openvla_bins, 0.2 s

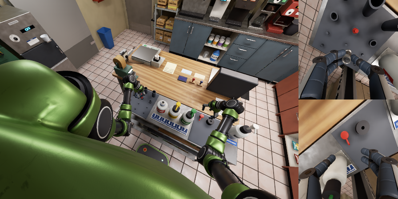R 481 112 825, 1 53 85, 54 71 -45, 63, tips 0 -41 146, 12 39 147, -12 39 147. L -94 -31 938, -6 50 86, 100 4 5, 10, tips 0 13 145, 12 -14 146, -12 -13 146. Base. Camera 933, 0 -51 -86

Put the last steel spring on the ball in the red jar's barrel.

158 147 146 128 128 128 127 128 128 128 128 128 128 128 128 128 160 132 109 128 128 128 0 128 128 128 128 128 128 128 128 128 128 128 128
